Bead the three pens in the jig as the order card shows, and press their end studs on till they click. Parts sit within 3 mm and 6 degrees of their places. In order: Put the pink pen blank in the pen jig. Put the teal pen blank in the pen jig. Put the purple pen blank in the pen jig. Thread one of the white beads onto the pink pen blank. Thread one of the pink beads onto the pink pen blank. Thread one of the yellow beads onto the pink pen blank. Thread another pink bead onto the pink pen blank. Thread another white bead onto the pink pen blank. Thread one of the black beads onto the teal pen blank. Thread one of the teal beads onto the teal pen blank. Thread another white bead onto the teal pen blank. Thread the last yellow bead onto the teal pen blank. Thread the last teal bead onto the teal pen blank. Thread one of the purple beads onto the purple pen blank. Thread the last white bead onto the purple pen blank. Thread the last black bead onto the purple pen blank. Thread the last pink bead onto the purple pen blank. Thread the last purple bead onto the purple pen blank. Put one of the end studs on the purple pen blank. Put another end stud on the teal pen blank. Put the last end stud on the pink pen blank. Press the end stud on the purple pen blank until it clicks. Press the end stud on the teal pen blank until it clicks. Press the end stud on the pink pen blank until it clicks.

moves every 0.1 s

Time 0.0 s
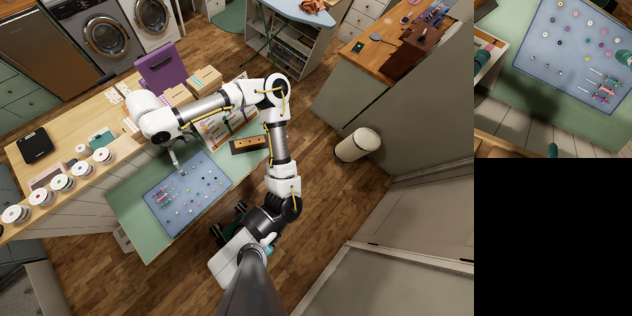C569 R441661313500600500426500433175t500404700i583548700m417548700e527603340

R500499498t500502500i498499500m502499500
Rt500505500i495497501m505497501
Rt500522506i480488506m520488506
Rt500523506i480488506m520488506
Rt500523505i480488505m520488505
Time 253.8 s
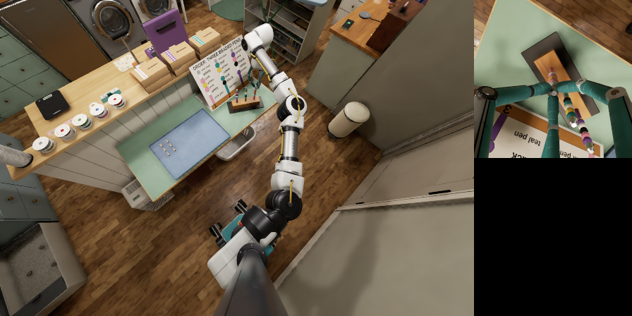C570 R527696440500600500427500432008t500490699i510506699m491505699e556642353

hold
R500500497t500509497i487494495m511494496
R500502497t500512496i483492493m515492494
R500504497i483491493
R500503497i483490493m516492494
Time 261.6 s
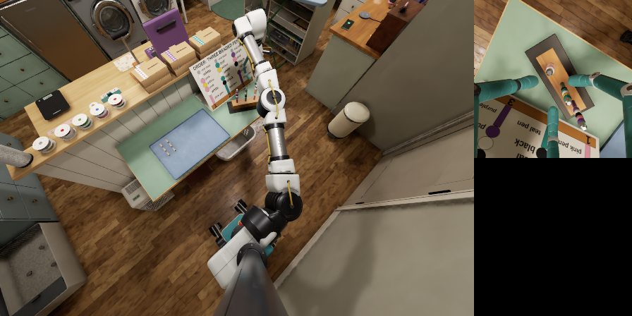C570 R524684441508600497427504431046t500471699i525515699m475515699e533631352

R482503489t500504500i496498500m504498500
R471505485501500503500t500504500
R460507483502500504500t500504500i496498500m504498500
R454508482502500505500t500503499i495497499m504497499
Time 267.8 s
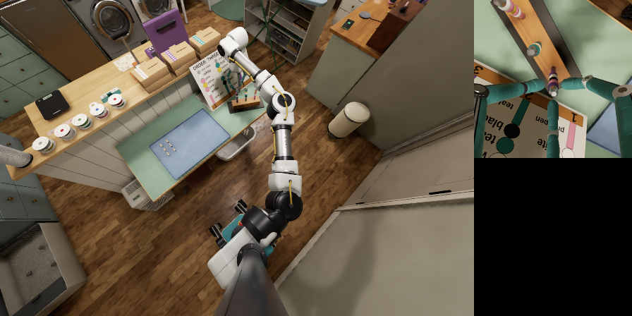C570 R499697434499600500428499431028t500480700i518510699m482510700e544638353

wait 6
Rt500505500i496498500m504497500
hold
Rt500505500i496498500m504497500
Rt500505500i496498500m505498500
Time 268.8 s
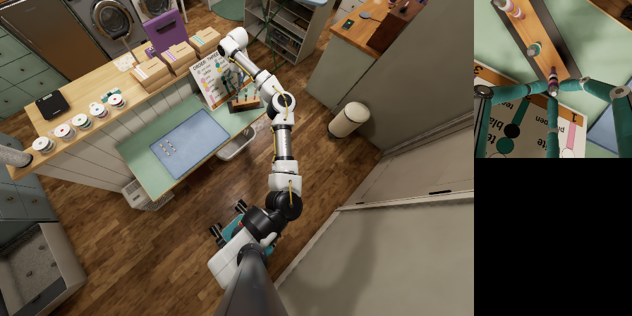C570 R499697434499600500428499431018t500485700i514508699m486508700e544638353

Rt500505500i496498500m505498500
Rt500505500i496497500m505498500
Rt500505500i496497500m504497500
Rt500502499i498499499m502499499
Rt500505498i493496497m507496497
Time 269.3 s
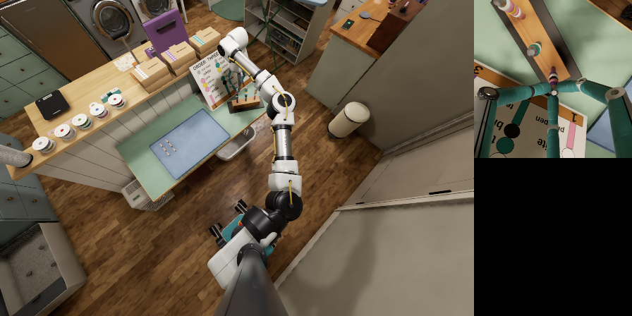C570 R499697434499600500428499431010t500490700i511506700m490506700e544638353

Rt500505497m508495496
Rm507496497
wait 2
Rt500505499
hold
R498498498
hold
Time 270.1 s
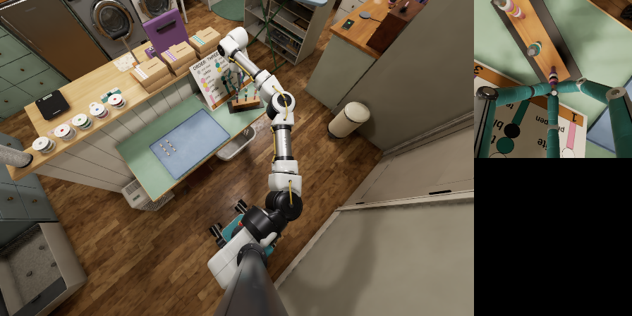C570 R498697434499600500428499431008t500491699i510506699m491505699e544638353

hold
hold
R502498496
hold
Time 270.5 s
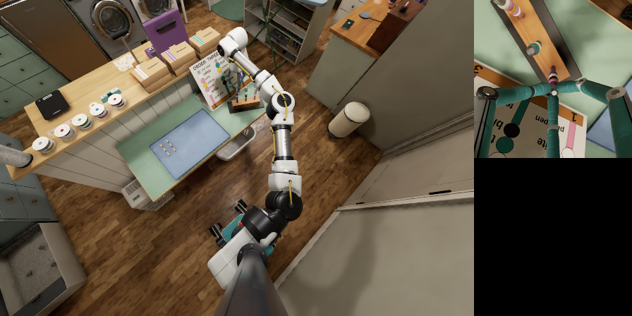C570 R498697434499600500428499431008t500491699i510506699m491505699e544638353

R503498496
R503498496
hold
hold
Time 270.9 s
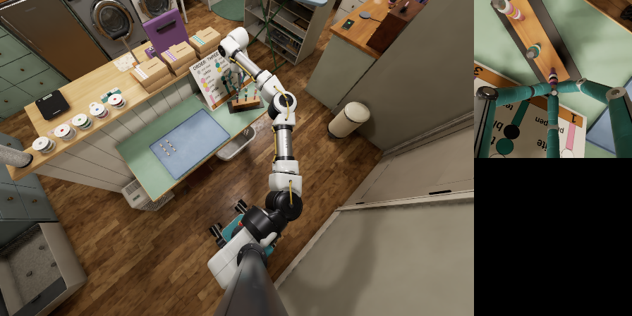C570 R499697434499600500428499431008t500491699i510506699m491505699e545638353

hold
R500499497
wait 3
R500498497t500502499i496498499m503498499
Rt500499500i500500501m500500501
Ri501501500m499501500
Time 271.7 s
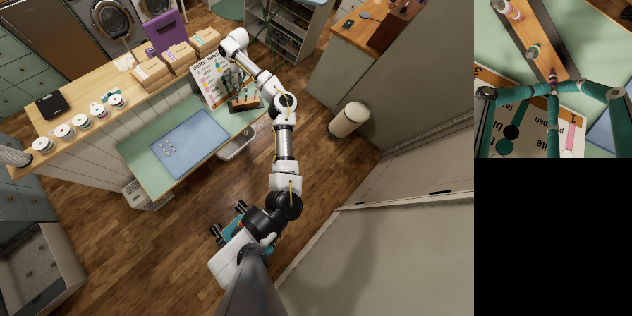C570 R499697433499600500428499431009t500490699i510506700m491506699e546638353

Rt500499500i501501500m499501500
R500498498t500498500i502501499m498501499
Rt500497500i503501500m498501500
Rt500491500i507504500m493504500
Ri505503500
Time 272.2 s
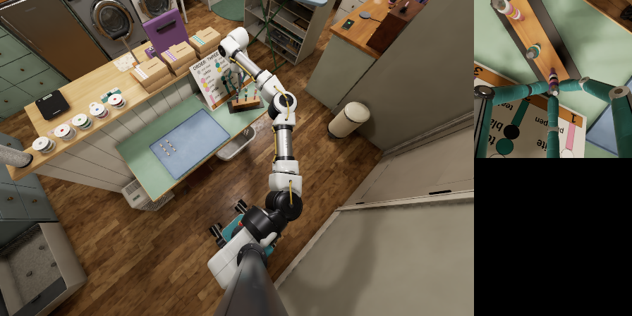C570 R499696433499600500428499431018t500485699i515508700m487508700e545638353

hold
hold
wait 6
R499499496t500505500i496497500m504497500
R498499495
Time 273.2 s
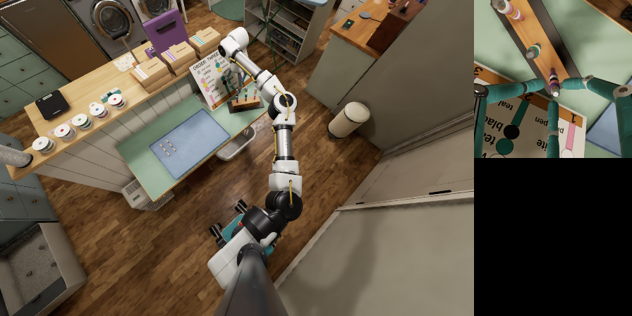C570 R499697433499600500428499431026t500481699i517510699m483510700e546638353

R498499495t500505500i496497500m504497500
Rt500505500i496498500m505497500
Rt500505500i496498500
Rt500505500i496498500m505498500
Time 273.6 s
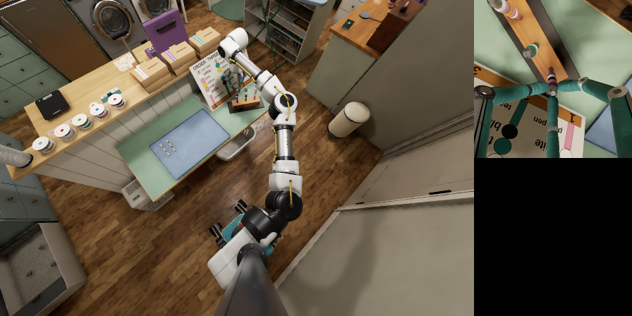C570 R499697433499600500428499431014t500487699i512507699m488507700e546638353

Rt500505500i496498500m505497500
Rt500500499i495498500m501500500
Rt500504499i495497498m505496498
Rt500506497i493496496m508495496
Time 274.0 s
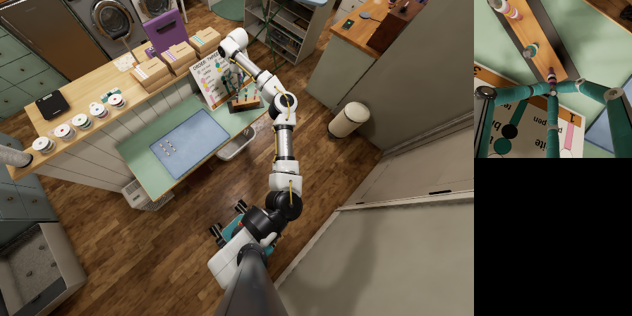C570 R499697433499600500428499431009t500489699i509505700m490505700e546638353

Rt500505498i495497497m507496497
Rt500504499
Rm505497498
hold
R501497499
